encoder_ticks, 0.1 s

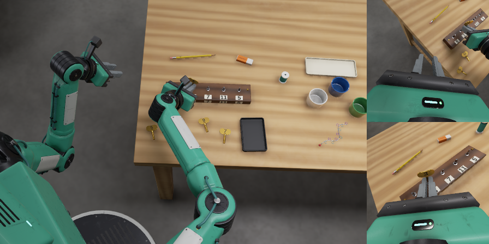R joints 77 -12 -103 66 -156 57 84, 682 269 60, 76 30 -57, 36 -93 0, 5. L joints 12 13 28 137 23 -113 172, 481 423 152, 64 4 -76, 6 -100 -1, 25. Torso joints 608. Camera 283 -223 1212, 24 32 -92, 81 -58 1
2918,1906,881,2800,274,2701,3007,5,2186,2196,2361,3602,2307,761,4004,25,608

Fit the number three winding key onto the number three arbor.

2915,1905,879,2795,273,2699,3007,0,2186,2196,2361,3602,2307,761,4004,25,608
